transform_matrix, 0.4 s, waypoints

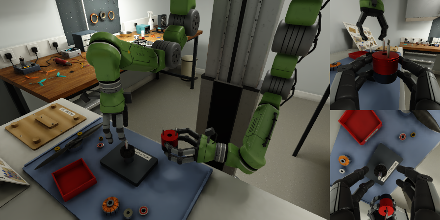R 469 -180 149, 0 0 -100, -80 -60 0, 62, tips 18 -43 147, 18 34 147, -18 34 147, -18 -35 147. L 369 -42 90, 29 -96 0, -96 -29 0, 50, tips 19 33 146, 18 -33 145, -18 -33 145, -18 34 146. Base. Camera 784 212 549, -69 -46 -56, -56 83 0
right matrix: 0.597 -0.803 0.002 0.469 -0.803 -0.596 0.003 -0.180 -0.002 -0.004 -1.000 0.149; gripper: 0.062; thumb: 0.018 -0.043 0.147; index: 0.018 0.034 0.147; middle: -0.018 0.034 0.147; ring: -0.018 -0.035 0.147
left matrix: 0.000 -0.956 0.292 0.369 -0.002 -0.292 -0.956 -0.042 1.000 0.000 -0.002 0.090; gripper: 0.050; thumb: 0.019 0.033 0.146; index: 0.018 -0.033 0.145; middle: -0.018 -0.033 0.145; ring: -0.018 0.034 0.146
base: 0.000 0.000 0.000

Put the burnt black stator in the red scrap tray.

right matrix: 0.696 -0.718 -0.001 0.469 -0.718 -0.696 0.000 -0.157 -0.001 0.001 -1.000 0.141; gripper: 0.048; thumb: 0.018 -0.036 0.146; index: 0.018 0.025 0.146; middle: -0.018 0.025 0.146; ring: -0.018 -0.025 0.146
left matrix: 0.001 -0.955 0.296 0.369 -0.002 -0.296 -0.955 -0.042 1.000 0.000 -0.002 0.090; gripper: 0.035; thumb: 0.019 -0.008 0.130; index: 0.017 0.022 0.112; middle: -0.019 0.022 0.113; ring: -0.019 -0.022 0.118
base: 0.000 0.000 -0.001
